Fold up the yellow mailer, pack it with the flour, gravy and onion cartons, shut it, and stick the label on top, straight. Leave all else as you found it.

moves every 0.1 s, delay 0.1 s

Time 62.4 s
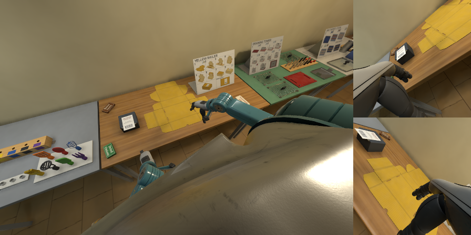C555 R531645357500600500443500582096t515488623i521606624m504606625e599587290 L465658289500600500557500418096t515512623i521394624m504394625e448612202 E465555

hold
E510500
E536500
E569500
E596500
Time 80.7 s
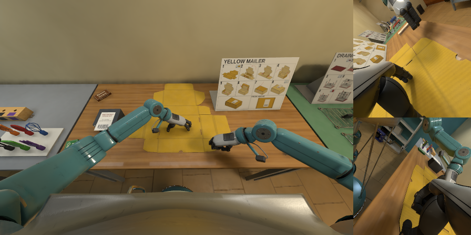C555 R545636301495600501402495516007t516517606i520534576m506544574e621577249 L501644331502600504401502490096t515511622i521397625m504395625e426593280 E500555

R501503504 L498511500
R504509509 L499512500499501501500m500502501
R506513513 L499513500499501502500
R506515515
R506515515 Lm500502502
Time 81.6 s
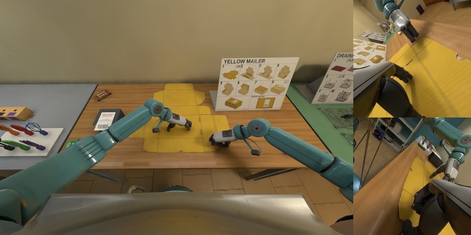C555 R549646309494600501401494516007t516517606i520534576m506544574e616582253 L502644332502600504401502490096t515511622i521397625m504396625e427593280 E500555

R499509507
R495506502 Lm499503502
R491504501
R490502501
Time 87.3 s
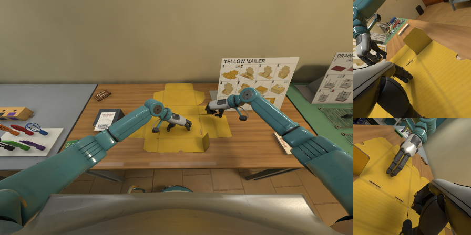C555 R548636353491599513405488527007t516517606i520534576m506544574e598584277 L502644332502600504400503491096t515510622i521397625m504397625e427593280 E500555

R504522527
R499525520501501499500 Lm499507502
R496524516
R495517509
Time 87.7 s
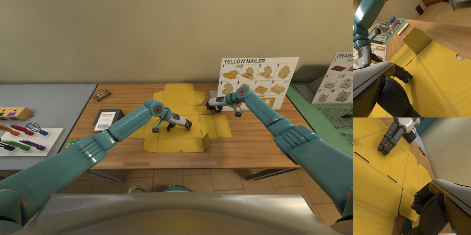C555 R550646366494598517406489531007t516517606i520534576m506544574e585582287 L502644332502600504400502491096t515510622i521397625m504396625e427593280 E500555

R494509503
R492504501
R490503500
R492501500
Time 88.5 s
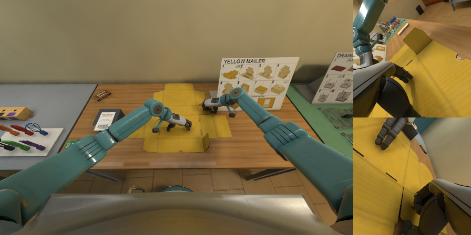C555 R546647367495598517406490531007t515517607i520534576m506544574e583583287 L502644332502600504400503491096t515510622i521397625m504397625e426593280 E500555

R491480500501500504500
R486478500501499505500
R481478500501499505500e506498498
R475480500502499506500e503499499
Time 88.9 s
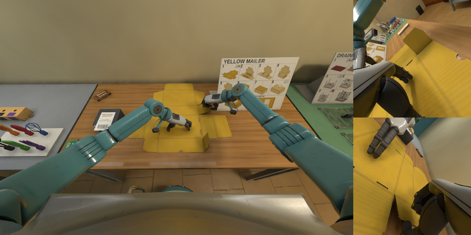C555 R543639367492598519406486531008t515516607i520534576m506544574e586582286 L502644332502600504400503491096t515510622i521397625m504397625e426593280 E500555

R471485500502499507500
R467495499
R464506500
R462517500
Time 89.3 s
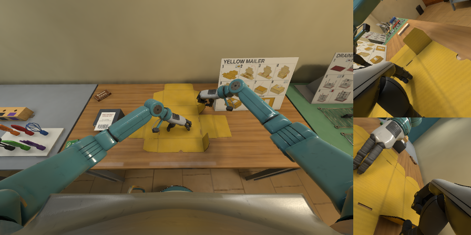C555 R531630368484596521407478529006t516518606i520534576m506544574e584582288 L502645332502600505400503491096t515510622i521397625m504397625e426593281 E500555

R465526500
R472529500 Lt503495501m500507502
R477520500
R485518500
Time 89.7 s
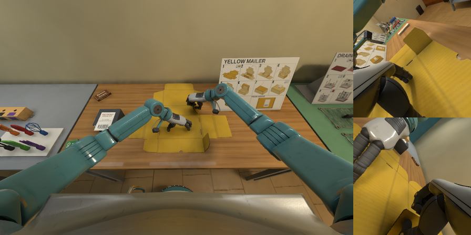C555 R519637367484597521407479529006t516518606i520534576m506544574e577585288 L502644332502600504400503491096t516510622i521397625m504397625e427593280 E500555

R490514501
R496509501
R500501501
R510488501
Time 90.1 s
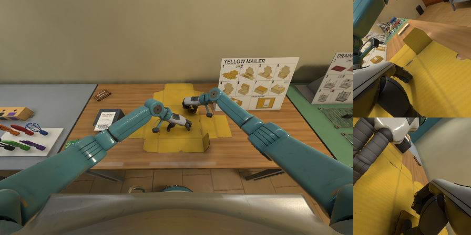C555 R514643367484596521407478529007t516517606i520534576m506544574e571586289 L502644332502600504400503491096t516510622i521397625m504397625e427593280 E500555

R520476502
R527473502
R528476501
R518486501
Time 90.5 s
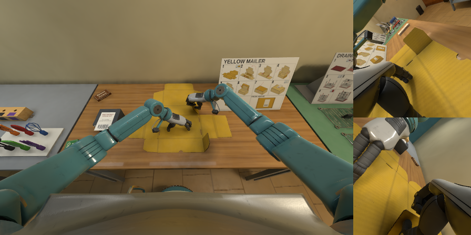C555 R521634367484596521407478529007t516517606i520534576m506544574e579584288 L502644332502600504400503491096t516510622i521397625m504397626e427593280 E500555

Lm498506501
hold
R500501501 Lt501495501
hold
Lm499506502
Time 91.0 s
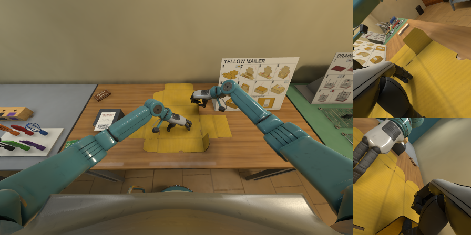C555 R526630367484596521407478529007t516517606i520534576m506544574e583583287 L502644332502600504400502491096t515510622i521397625m504397625e427593280 E500555

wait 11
Lm499505502
Ri500499501
Rt501497506i500502518m500500507
Rt502489514i501522542m499508528
Rt498479516i502556546m498534546
Rt498475510i501562528m498558541
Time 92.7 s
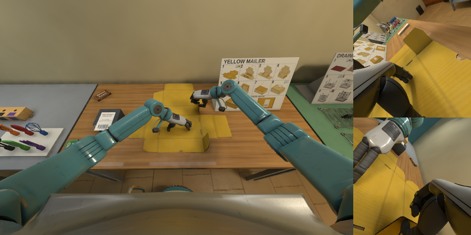C555 R526631367484596521407478529012t517514613i520536598m506544585e583583287 L502644332502600504400503491096t515510622i521397625m504397625e427593280 E500555

Rt500483503i500550505m499553521
Rt500492500m499528504 Lm499505501
Rt499497499m500511499
hold
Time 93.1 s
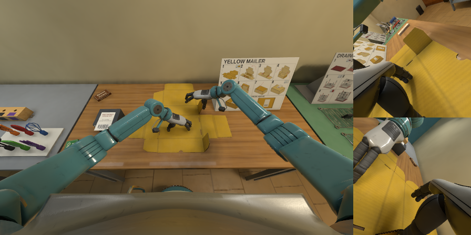C555 R526631367484596521407478529096t516490623i521603625m504602625e583583287 L502644332502600504400503491096t515510622i521397625m504397625e427593280 E500555

Rm500503500
hold
hold
hold
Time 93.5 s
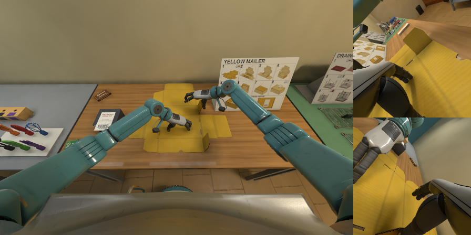C555 R526631367484596521407478529096t515488623i521605624m504606625e583583287 L502644332502600504400502491096t515510622i521397625m504397625e427593280 E500555

hold
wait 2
R502502502500498499500t500505502i500496501m500498500
R504502503499497498500t500510502i500490501m500492500
R505502504499496497500t500514501i500486501m500487500 Lm500505502
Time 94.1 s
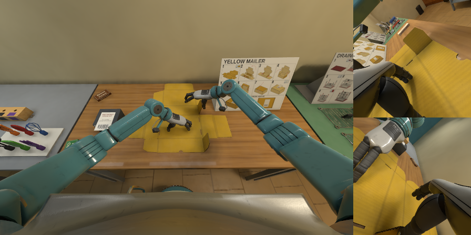C555 R527631367485597520406480527094t515493625i521600626m504603625e582583288 L502644332502600504400502491096t515510622i521397625m504397625e427593280 E500555

R505502504499496496500i500488500m500487500
R505503503499496496500t500508499i500489499m500488500
R506503503499496496500t500509500i500489500m500488501 Lm499505502
R506503504499496496500t500513500i500488500m500488500
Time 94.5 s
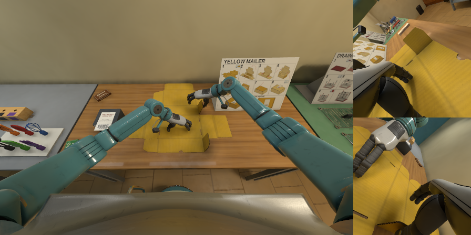C555 R528631368488598519404484522068t515505624i521586625m504589625e581581290 L502644332502600504400503491096t515510622i521397625m505397625e427593280 E500555

R505503504499496497500t500512500i500488500m500488500
R505502503499496497500t500510500i500490500m500488500
R505502503499496496500t500509500i500495500m500495500
R505502503499496496500t500503500i500497500m500495500
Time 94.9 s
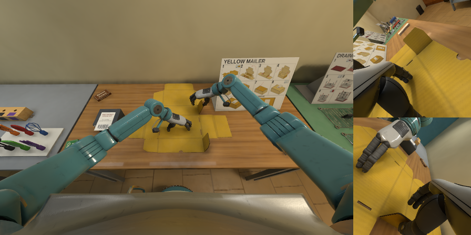C555 R531632369492598517402490517040t515518625i521572625m504574626e579578293 L502644332502600504400503491096t515510622i521397625m504397625e427593280 E500555

R505503503499496496500t500503500
R505503504499496497500i500497500
R505503504499496497500t501507499i500495499m500497499
R505503503498497496500t500502500i500501500m500500499
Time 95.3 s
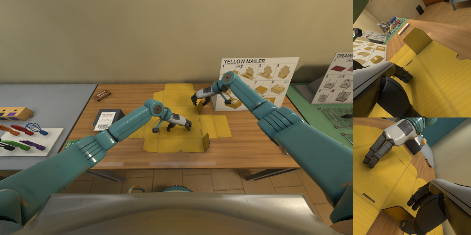C555 R533633370496599515401495511033t515522625i521569625m504570625e576575295 L502644332502600504400503491096t515510622i521397625m504397625e427593280 E500555

R505502503499497496500i500502500m500501500
Rt500498500
R501501502500499499500
Lm498505501
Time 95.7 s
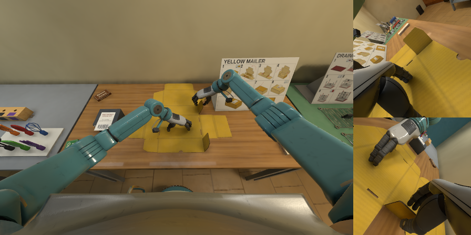C555 R535633370500599514400499507032t515524624i521570625m504571625e573572298 L502644332502600504400503491096t515510622i521397625m504397625e427593280 E500555

hold
hold
Rt500503500i500498500m500497500
Rt500505500i500496500m500495500
Ri500496500m500495500
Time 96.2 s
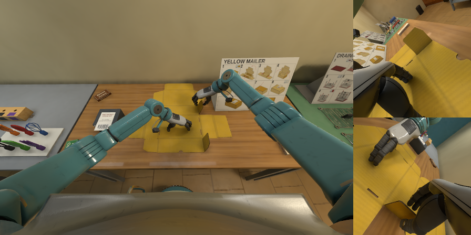C555 R535633370500599514400499507028t515526624i521568625m504568625e573572298 L502644332502600504400502491096t515510622i521397625m504397625e427593280 E500555

Rt500504500i500496500m500495500 Lm499505502
Rt500504500i500496500m500495500
Ri500496500m500495500
Rt500503500i500496500m500495500
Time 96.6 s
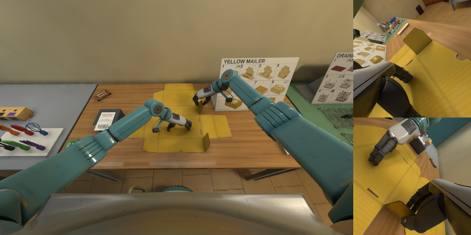C555 R535633370500599514400499507017t515531624i521563625m504562625e573572298 L502644332502600504400502491096t515510622i521397625m504397625e427593280 E500555

Rt500503500i500495500m500495500
Rt500504500i500495500m500495500
Rt500504500i500495500m500495500
Rt500504500i500495500m500495500
